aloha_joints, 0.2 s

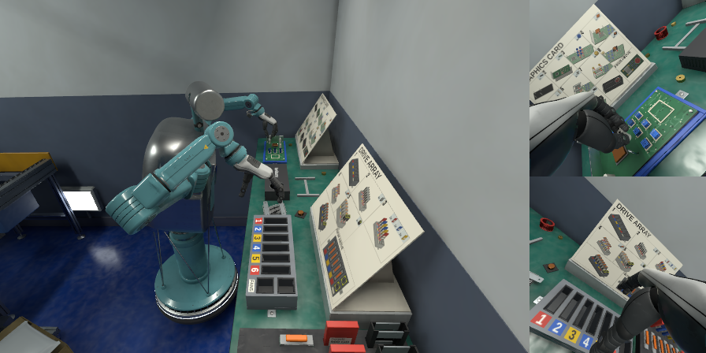R joints 85 119 -22 134 106 -88 47, 339 -419 241, 0 0 -100, 94 -35 0, 96, tips 15 -12 123, 21 106 124, 4 106 125. L joints 123 85 -91 121 85 -67 23, 509 355 107, -1 -1 -100, -97 26 0, 3, tips 15 -36 125, 24 -53 126, 7 -56 125. Torso joints 135. Base. Camera 255 -1069 701, 13 85 -52, 99 -17 -3
[2.142, 1.490, -1.588, 2.120, 1.483, -1.171, 0.407, 0.03, 0.015, -0.036, 0.125, 0.024, -0.053, 0.126, 0.007, -0.056, 0.125, 1.477, 2.069, -0.378, 2.340, 1.847, -1.545, 0.813, 1.00, 0.015, -0.012, 0.123, 0.021, 0.106, 0.124, 0.004, 0.106, 0.125, 0.135, 0.000, 0.000, 0.000]

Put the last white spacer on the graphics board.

[2.116, 1.536, -1.592, 2.114, 1.442, -1.154, 0.415, 0.00, 0.016, -0.043, 0.123, 0.023, -0.049, 0.125, 0.007, -0.053, 0.124, 1.476, 2.069, -0.378, 2.340, 1.846, -1.545, 0.813, 1.00, 0.015, -0.012, 0.123, 0.021, 0.106, 0.124, 0.004, 0.106, 0.125, 0.135, 0.000, 0.000, 0.000]
